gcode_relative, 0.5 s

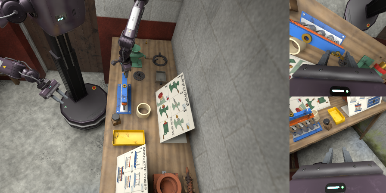R 354 -266 216, 66 27 -71, 38 -93 0, 31. L 427 173 183, 0 0 -100, -93 36 0, 52. Base. Camera 1013 -413 1162, -30 47 -83, 73 68 12

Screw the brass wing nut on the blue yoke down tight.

T1 G91 G1 X0.0 Y0.3 Z0.1
T2 G91 G1 X0.2 Y0.0 Z-0.1 A0.0 B0.0 C56.3 S51.8
